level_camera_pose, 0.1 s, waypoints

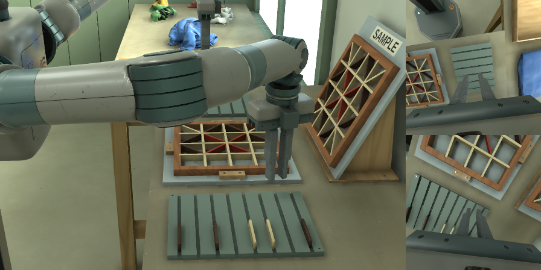R 159 543 949, 0 100 0, 93 0 36, 18. L 9 446 1501, 0 100 0, -4 0 100, 30. Camera 602, 0 43 90, 100 0 0
R540636487500600500593500536018 L502612625500600500496500600030

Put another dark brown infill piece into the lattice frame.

R546636466500600500598500517018 L502612625499600500495500600030
